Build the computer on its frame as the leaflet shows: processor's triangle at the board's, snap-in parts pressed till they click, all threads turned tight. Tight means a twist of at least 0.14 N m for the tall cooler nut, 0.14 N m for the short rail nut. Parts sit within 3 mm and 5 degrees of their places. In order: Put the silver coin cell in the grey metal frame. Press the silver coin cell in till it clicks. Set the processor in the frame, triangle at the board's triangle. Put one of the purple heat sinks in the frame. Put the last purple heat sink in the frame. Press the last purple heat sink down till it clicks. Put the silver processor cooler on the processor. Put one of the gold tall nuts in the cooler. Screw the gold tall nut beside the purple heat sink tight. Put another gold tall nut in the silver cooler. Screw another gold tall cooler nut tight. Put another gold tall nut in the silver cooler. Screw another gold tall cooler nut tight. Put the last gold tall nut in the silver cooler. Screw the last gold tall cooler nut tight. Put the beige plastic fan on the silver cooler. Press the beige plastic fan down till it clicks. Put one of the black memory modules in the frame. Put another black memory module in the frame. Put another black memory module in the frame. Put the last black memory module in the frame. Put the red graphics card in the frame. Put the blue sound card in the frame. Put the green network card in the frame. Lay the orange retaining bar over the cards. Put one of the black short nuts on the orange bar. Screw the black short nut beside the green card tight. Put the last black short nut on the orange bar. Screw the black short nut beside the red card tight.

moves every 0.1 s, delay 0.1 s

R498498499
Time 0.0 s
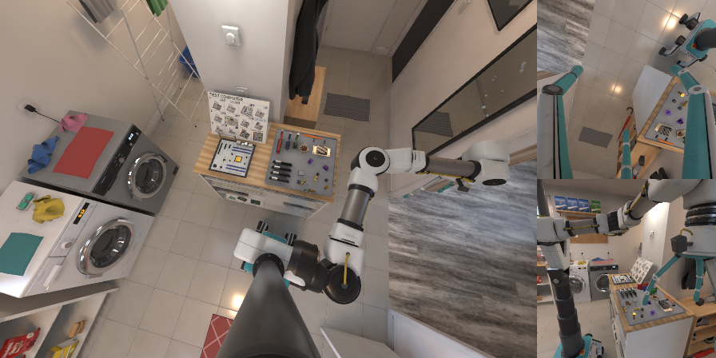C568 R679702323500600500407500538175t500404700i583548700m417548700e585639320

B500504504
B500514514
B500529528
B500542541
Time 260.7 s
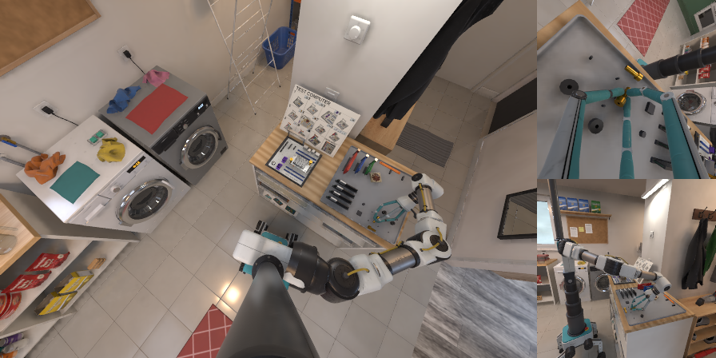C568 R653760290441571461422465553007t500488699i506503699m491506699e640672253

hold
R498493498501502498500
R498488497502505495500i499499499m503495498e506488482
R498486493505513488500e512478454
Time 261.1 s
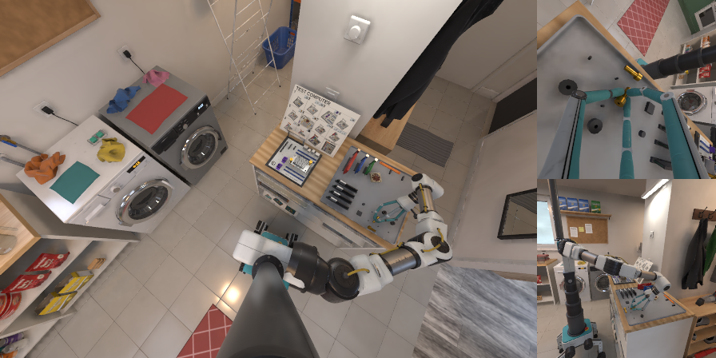C568 R653759290442572462423466553007t500488699i506503699m491506699e640672251

R497487491508522481500
R495488488509529475500
R493488489510534472500t500504499m505495498
R491489491507536470500t500505499i498499500
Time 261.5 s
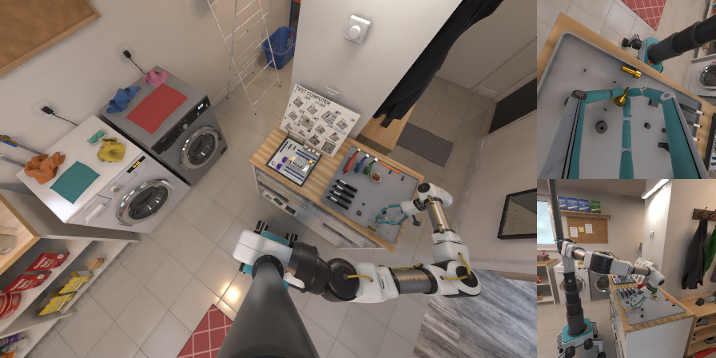C568 R653756288454587482432479570007t500488699i506503698m490506699e644662230

R488491494504536469500i498498499m506495497
R486493497500536469500t500504499i499499500m504495498
R485495500497537469500i500499500
R486497504494538469500
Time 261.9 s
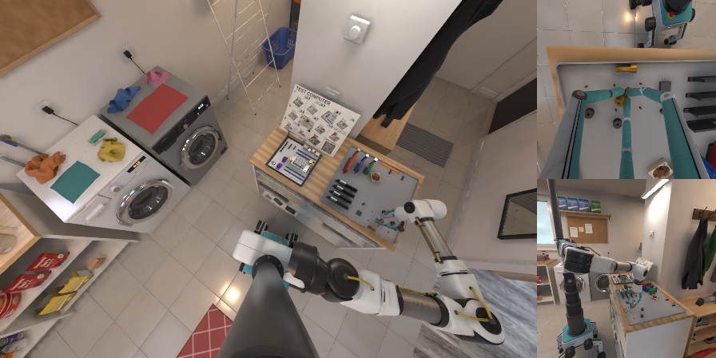C568 R653755288487599498463497593007t500488699i506502698m491506699e641655205

R487500507491538469500
R489502509487537471500t500504498i499500499m504495498
R492504511483535474500e510521564
R494505510483532478500i499500500e506523570
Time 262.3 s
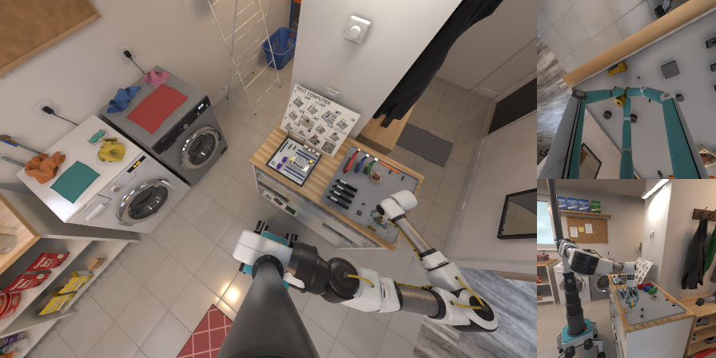C568 R651755289519597483509515598007t500488699i506503698m491506699e642658210

R496504510484527481500e502520564
R496504507487521485500
R496503505490515488500
R497501503494509493500
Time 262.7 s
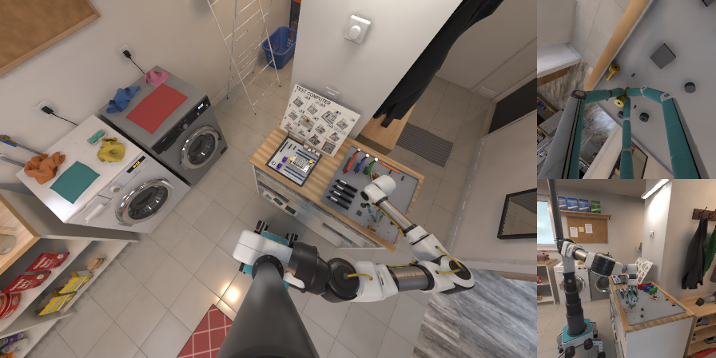C568 R651756290529586458544527586007t500488698i506503699m491506699e644665232

R498499501497504496500
R499498499
hold
R499499499
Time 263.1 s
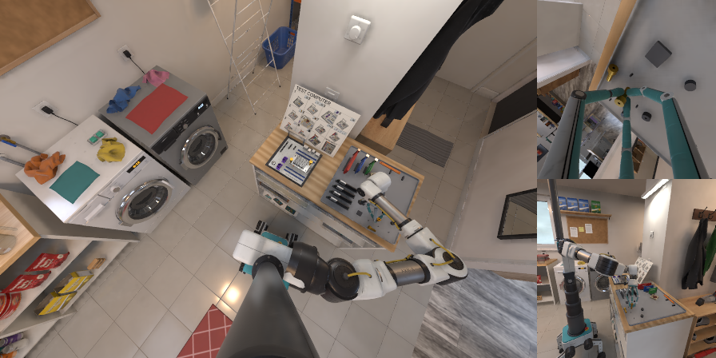C568 R651756290531583453550528582007t500488698i506503699m491506699e643667238

hold
hold
R499499499
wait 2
R499501498504500499500
R499503497507500499500
R498504496507500498500
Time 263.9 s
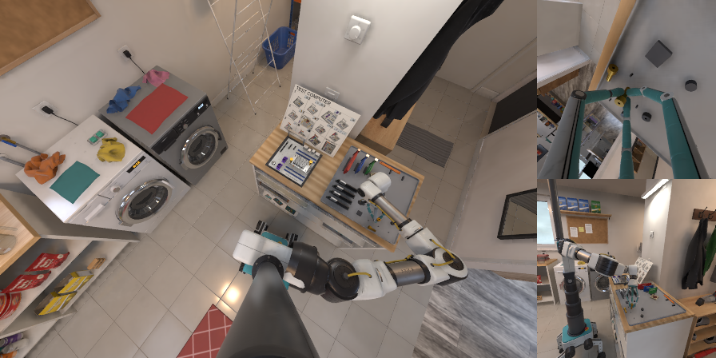C568 R651757290531583454549527583007t500488698i506503699m491506699e643667237

R498503498505500499500
R498503499
Rt500503500i500499500m503496499
Rt500501500i500499500m501499500
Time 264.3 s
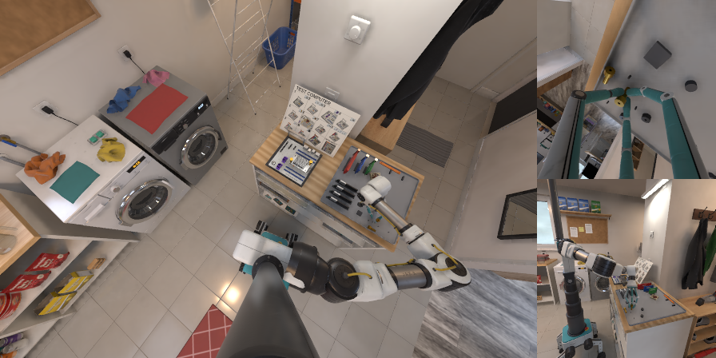C568 R651759290533586460550521584007t500488698i506503699m491506699e643667234

R499500499t500499500i501500500m500501500
Ri501501500m499501500
Rt500498500i502502500m498501500
Rt500498500i503502500m498501500
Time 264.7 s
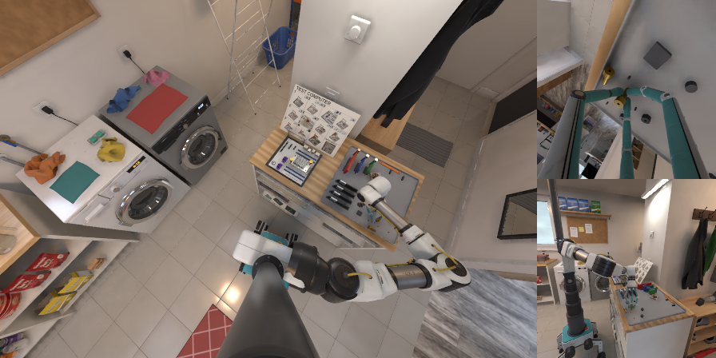C568 R651759290532586460550521584009t500487699i507503699m490507700e643667234

Rt500494500i506504500m495502500
Ri507505501m495502500
Rt500498501i506504501
Rt500500501
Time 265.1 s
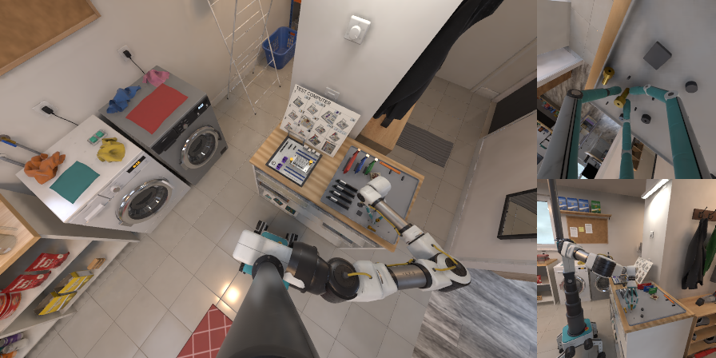C568 R651759290532586460550521584021t500481699i513507699m485509700e643667234

hold
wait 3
R499495499504500502500t500495500i504503500m496502500
R500491498508500506500t500493500i507504500m493503500
R501488495512500510500t500494500
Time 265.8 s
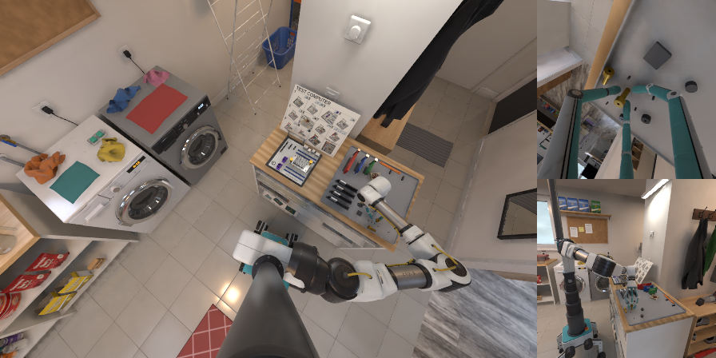C568 R651759290532586461550520584028t500480700i517510700m483510700e644667233

R502487494515500513500
R503487493518500515500
R503488493519500515500
R503489492518500514500
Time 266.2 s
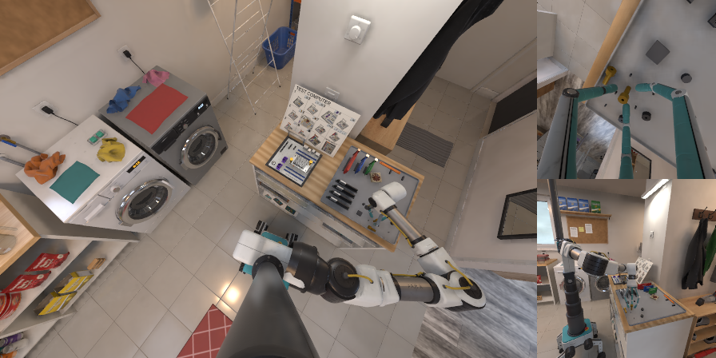C568 R651756289519595476547512587040t500474700i523513700m477513700e644661219

R502490493515500513500
R502492495512500510500
R501494497509500508500
R500496498506500504500
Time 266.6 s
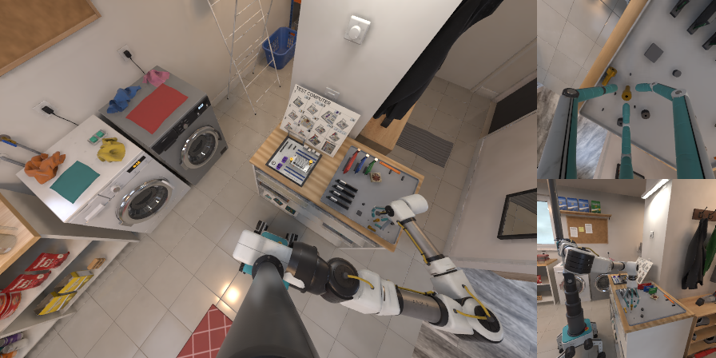C568 R651753289504600495546503589040t500474700i523513700m477513700e641656204

R499497499503500502500
hold
hold
hold
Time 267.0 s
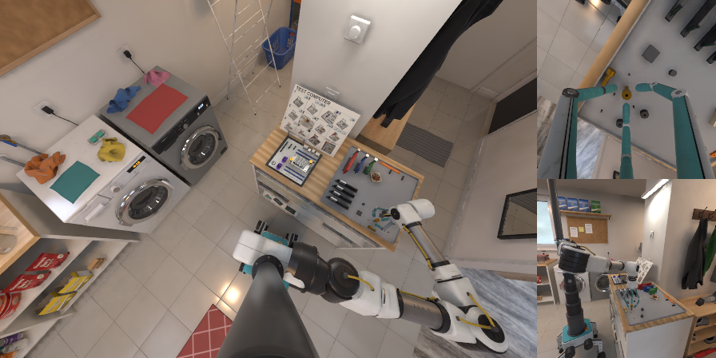C568 R651753289500600500546500589040t500474700i523513700m477513700e640654201

R499502499500501500500t500504500i497499500m503499500
R499505499t500504499i497498499m504498499
R499505500500501500500t500508497i491495497m510495497
R499502500t500504500i497498500m504498500
Rt500502501i498499501m502499501
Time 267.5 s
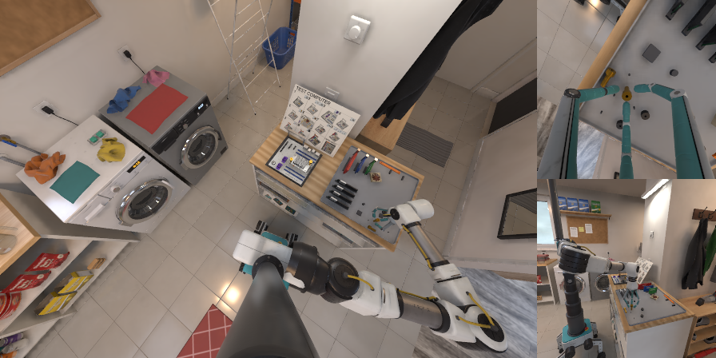C568 R651754289500600500547500588029t500479698i518511698m482510698e640654201

Rt500501502i499499502m501499502
Rt500504500i497498500m504498500
Rt500505500i496498500m505497500
Rt500506500i496498500m505497500
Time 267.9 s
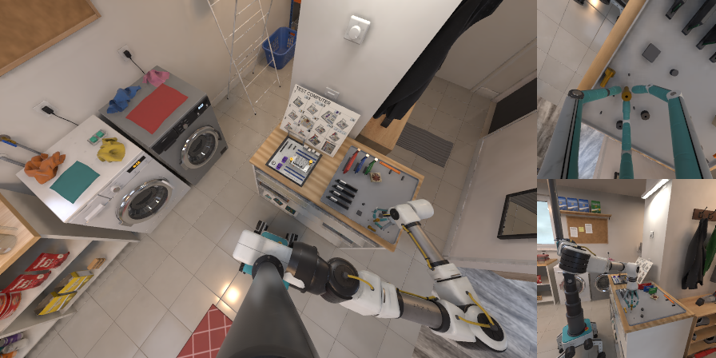C568 R651754289500600500547500588021t500483700i516509699m486508700e640655201

Rt500505500i496498500m504497500
Rt500503499i496497499m505497498
Rt500508496i489493495m512493494
Rt500513494i483490492m518490492
